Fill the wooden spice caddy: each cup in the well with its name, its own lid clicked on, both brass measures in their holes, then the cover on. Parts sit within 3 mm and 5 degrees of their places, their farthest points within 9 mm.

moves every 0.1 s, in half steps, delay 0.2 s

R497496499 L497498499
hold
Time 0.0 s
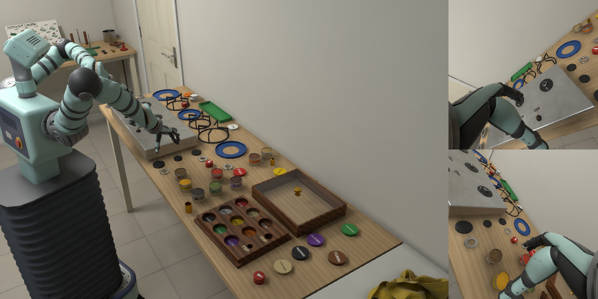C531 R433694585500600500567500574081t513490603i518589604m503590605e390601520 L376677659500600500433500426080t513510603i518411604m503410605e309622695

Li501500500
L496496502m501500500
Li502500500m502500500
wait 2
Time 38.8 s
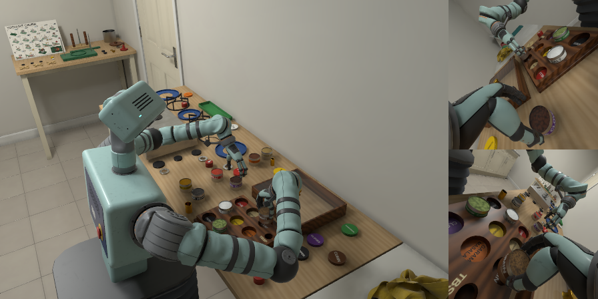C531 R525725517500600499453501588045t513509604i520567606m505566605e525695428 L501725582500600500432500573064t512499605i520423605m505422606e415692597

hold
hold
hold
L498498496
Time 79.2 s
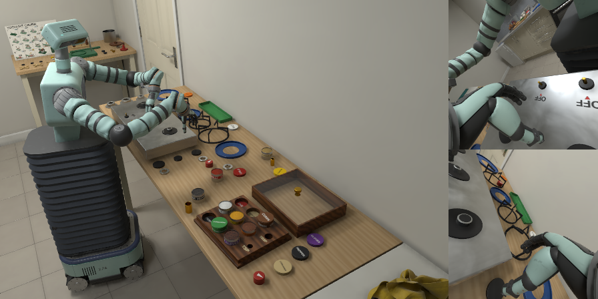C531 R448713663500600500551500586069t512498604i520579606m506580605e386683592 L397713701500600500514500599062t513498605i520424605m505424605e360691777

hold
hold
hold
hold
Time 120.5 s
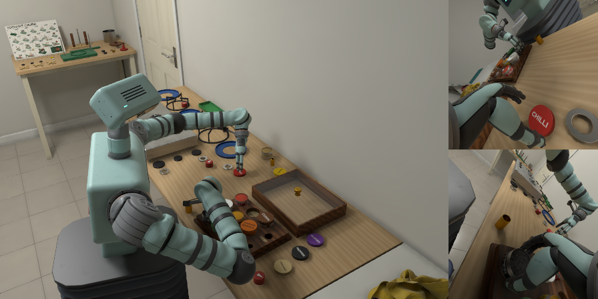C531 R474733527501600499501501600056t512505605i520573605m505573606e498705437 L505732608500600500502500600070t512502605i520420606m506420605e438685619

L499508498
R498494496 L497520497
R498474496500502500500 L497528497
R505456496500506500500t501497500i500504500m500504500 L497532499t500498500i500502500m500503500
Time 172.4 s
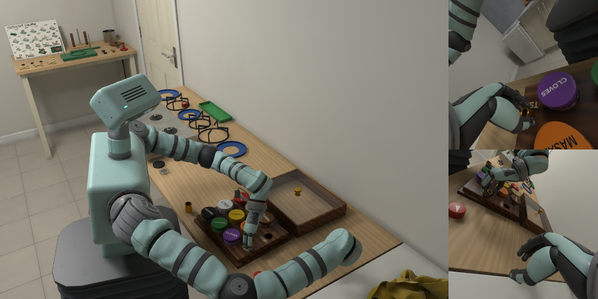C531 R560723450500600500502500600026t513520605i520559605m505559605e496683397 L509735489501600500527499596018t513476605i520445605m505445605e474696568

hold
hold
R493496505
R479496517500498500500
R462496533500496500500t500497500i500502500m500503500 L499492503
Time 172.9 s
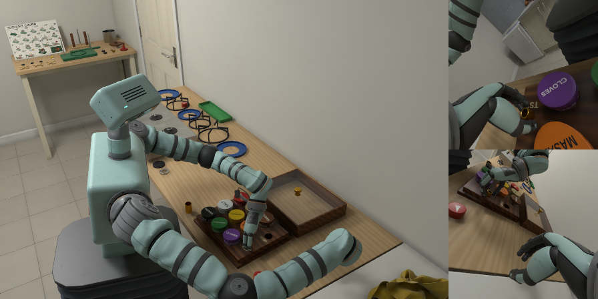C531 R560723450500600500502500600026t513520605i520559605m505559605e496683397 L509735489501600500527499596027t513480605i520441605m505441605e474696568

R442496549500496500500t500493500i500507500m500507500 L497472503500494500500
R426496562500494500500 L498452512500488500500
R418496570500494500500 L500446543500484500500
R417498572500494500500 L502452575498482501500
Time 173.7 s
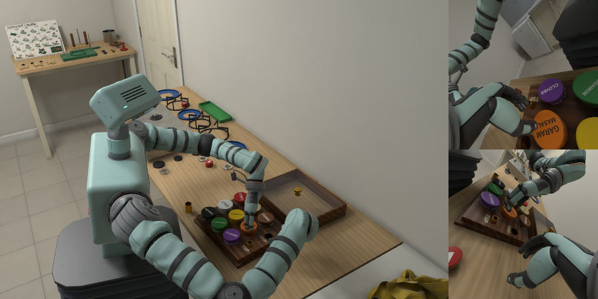C531 R535723473500600500495500600040t513514605i520566605m505566605e493685394 L510723503500600500512500599027t513480605i520441605m505441605e471690582

R418496570501494502500 L507498607501480502500
R418496570 L507498607501480502500
R419498572502494499500e520524548 L507498607500482500500
R419498572503494501500e521526556 L508498609502480499500
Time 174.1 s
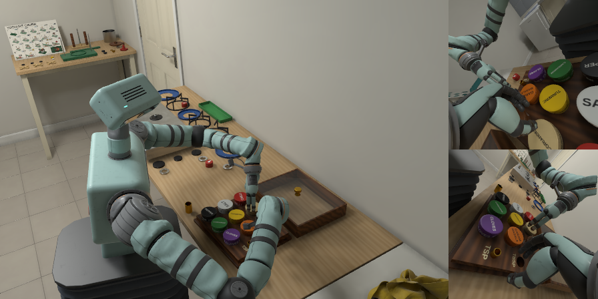C531 R515723490500600499491501600040t513514605i520566605m505566605e496688401 L513723530500600500495500600027t513480605i520441605m505441605e458689602

R418498570501494502500e521522563 L507498607503480501500
R418496570500494500500e520518570 L507498607501480502500
R418496570500494500500e518516577 L506498605500480500500
R418498568501494502500e516516582 L507498607500480500500
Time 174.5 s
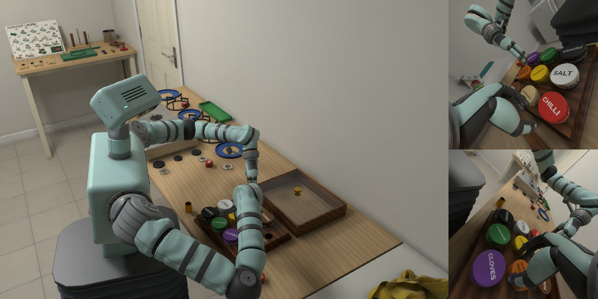C531 R499723505500600500487500599040t513514605i520566605m505566605e500692410 L515723552500600500481500598027t513480605i520441605m505441605e450687611

R418498568501494502500e511516586 L507498607502480499500
R420496569502494499500e505514593 L506496605502480499500
R420496569502494499500e497512594 L506496605500482500500
R418498568501494502500e492510596 L508498605502482499500
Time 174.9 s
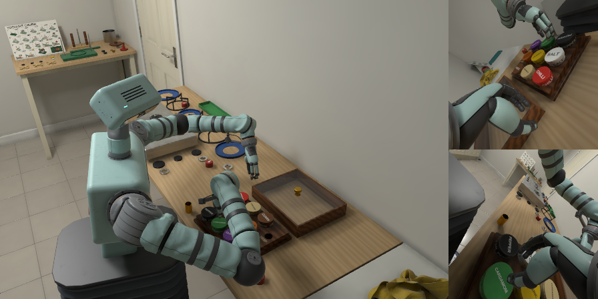C531 R481723520500600499482501598040t513514605i520566605m505566605e504695429 L516723576500600499466501594027t513481605i520441605m505441605e441685617

R419498567501494502500e485508597 L507498603503480501500
R424500563502496499500e479508591 L507498597503480501500
R437508552502496499500e475512571 L506496578502482499500
R454514536 L502496553502488499500
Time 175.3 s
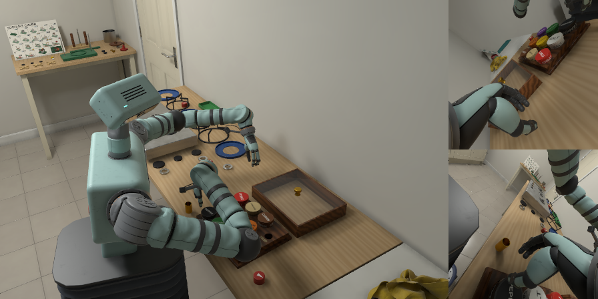C531 R463723537500600499478501598040t513514605i520566605m505566605e502697451 L518723600500600499453501588027t513481605i520441605m505441605e437682620

R476514516 L502496525502494499500
R492510501
R498504496
hold
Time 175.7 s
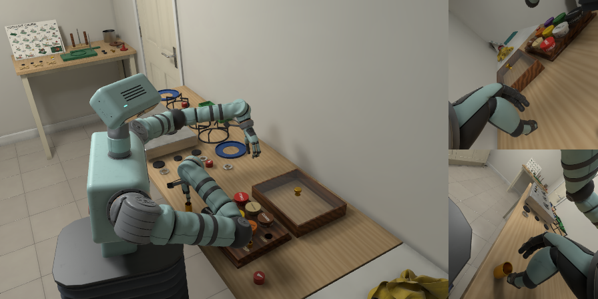C531 R453726546500600499476501597040t513514605i520566605m505566605e497699463 L519724614500600499444501583027t513481605i520441605m505441605e438681620

R499498498500498500500
hold
hold
hold
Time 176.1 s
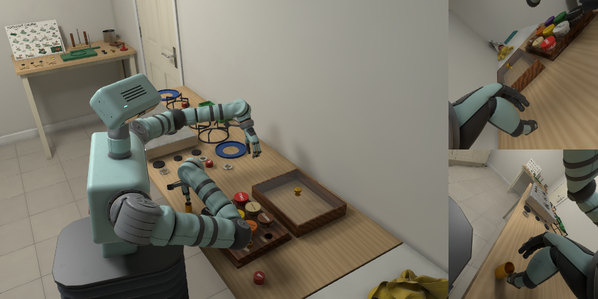C531 R453727545500600500476500597040t513514605i520566605m505566605e497700463 L520723614500600500444500583027t513481605i520441605m505441605e438681620

hold
R500498496 L500494494
R500498494 L499494492
hold
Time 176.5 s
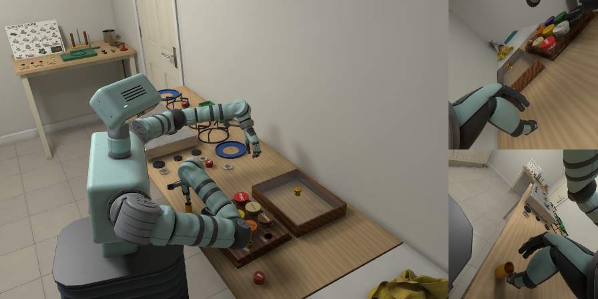C531 R453727545500600500475500597040t513514605i520566605m505566605e497700463 L520723614500600500444500583027t513481605i520441605m505441605e438681620

hold
R499498498
R499508498
R499520498
R499528498
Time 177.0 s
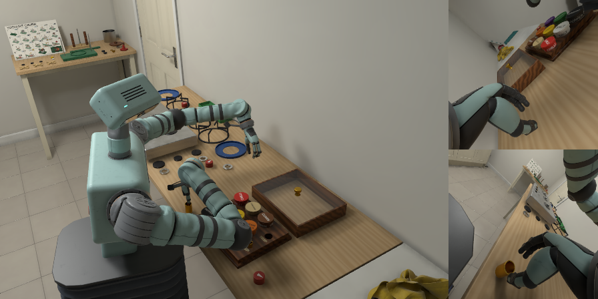C531 R453727545500600500475500597040t513514605i520566605m505566605e497700462 L520723613500600500444500583027t513481605i520441605m505441605e438681620

R498530496t500505500i500497500m500498500
R498526496t500510500i500492500m500492500
R497518499t500513500i500488500m500488500
R497508499t500506500i500489500m500488500
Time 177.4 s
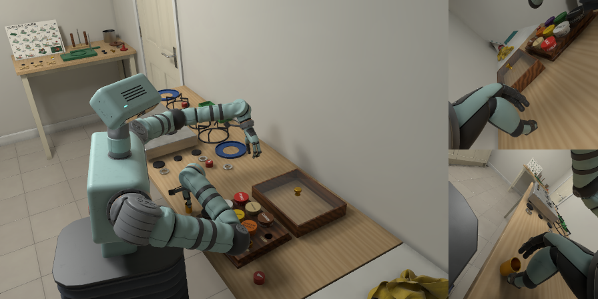C531 R453733545500600500475500597039t513514605i520565605m505566605e496704460 L520723613500600500444500583027t513481605i520441605m505441605e438681620

Rt500505500i500495500m500495500
Rt500504498i500499499m500500499
Rt501513496i499497498m500498498
Rt502519494i499493498m500494497
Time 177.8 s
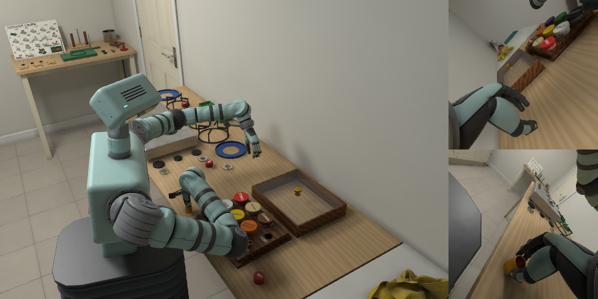C531 R453736545500600500475500597021t512522605i520556606m505556606e495705460 L520723613500600500444500583027t513481605i520441605m505441605e438681620

R499494498500502500500t502519494i499491498m500492497
R499478498500510500500i499490497m500491497
R500458496500518500500i498489497
R509434490500526500500e515472509
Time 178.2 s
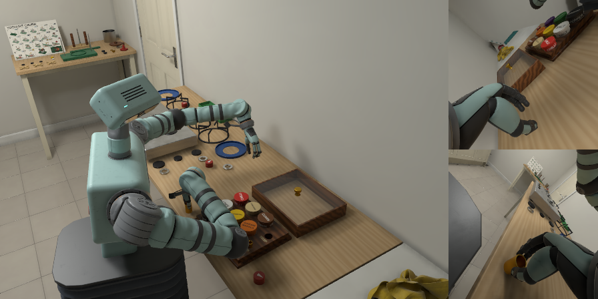C531 R453736545500600499476500597019t513525604i520557605m505557605e495705460 L520723613500600500444500583027t513481605i520441605m505441605e438681620

R523420482502530499500i498490497
R547434468502532499500
R571456452500532500500
R583476445500532500500
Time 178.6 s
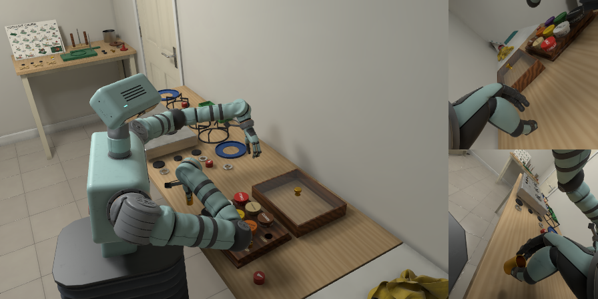C531 R458721542500600500497500600019t513525604i520556605m505556605e500697459 L520723613500600500444500583027t513481605i520441605m505441605e438681620

R585492444499532498500
R587498443497534499500
R585498444498534501500e506498424
R585496444500532500500
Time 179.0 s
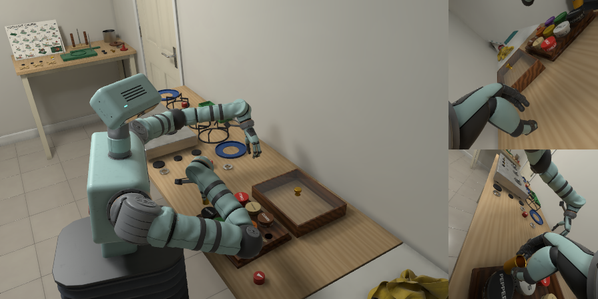C531 R474717532500600501519500598019t513525604i520556605m505556605e504694447 L520723613500600500444500583027t513481605i520441605m505441605e438681620

R586498441499532498500
R586498441499532498500
R587498443499532498500
R585496444499532498500
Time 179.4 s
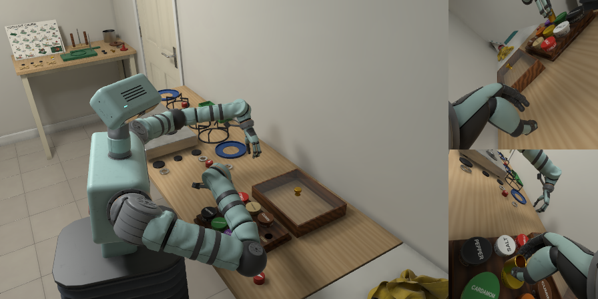C531 R493717520499600500544500590019t513525604i520556605m505556605e505692430 L520723613500600500444500583027t513481605i520441605m505441605e438681620

R585498444499532498500
R585502444500528500500
R580508448500522500500
R554526463499512498500
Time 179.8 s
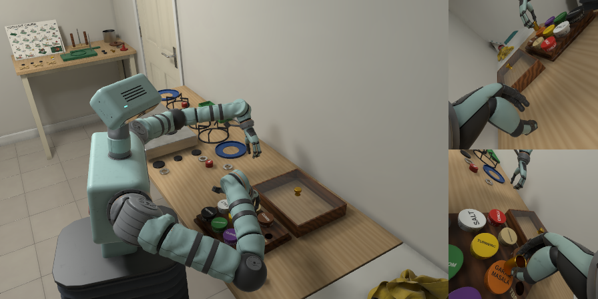C531 R516718506500600500566500575019t513525604i520556605m505556605e502689414 L520723613500600500444500583027t513481605i520441605m505441605e438681620

R525542481499504498500e480534489
R508532493e486530497
R499514498
R497504499
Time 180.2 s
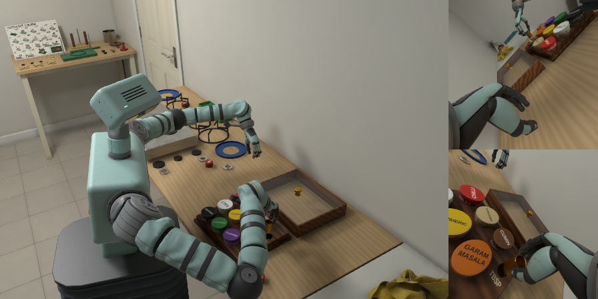C531 R526724499499600500572501569019t513525604i520556605m505556605e500692410 L520723613500600500444500583027t513481605i520441605m505441605e438681620

hold
R497498499
hold
hold
hold
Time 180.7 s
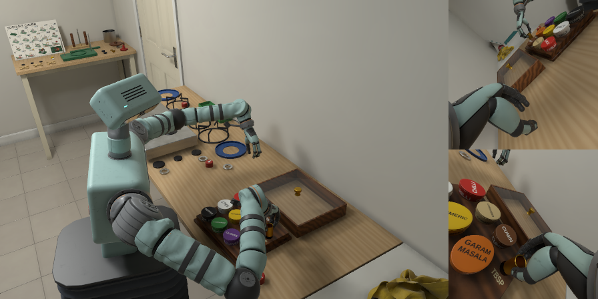C531 R526726499500600500572500569019t513525604i520556605m505556605e499694410 L520723613500600500444500583027t513481605i520441605m505441605e438681620

hold
R498496501
hold
R497496499
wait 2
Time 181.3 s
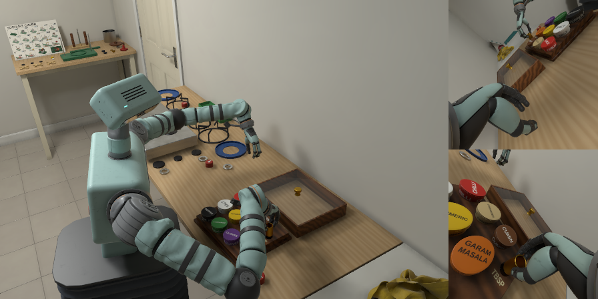C531 R526726500500600500572500569019t513525604i520556605m505556605e499694410 L520723613500600500444500583027t513481605i520441605m505441605e438681620

R498498496
R497504497t503517494
R497506499
R497508499
R499508498
R499508498
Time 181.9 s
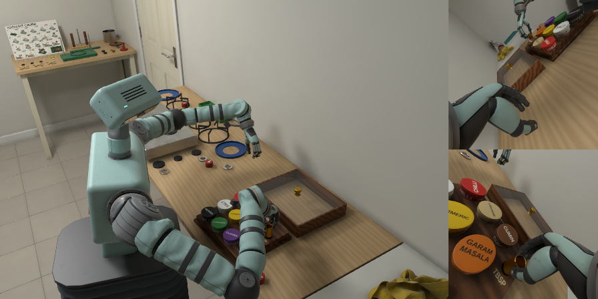C531 R526728500500600500572500569019t513524604i520556605m505556605e498695410 L520723613500600500444500583027t513481605i520441605m505441605e438681620

R497508497
R497506497
R497506499
R497508499
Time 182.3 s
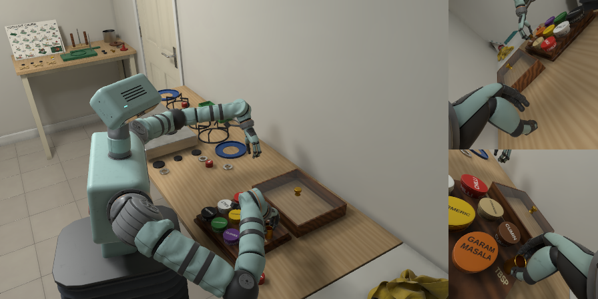C531 R526730499500600500572500569019t513524604i520556605m505556605e498696410 L520723613500600500444500583027t513481605i520441605m505441605e438681620

R497508499
R499508498
R499504498
hold
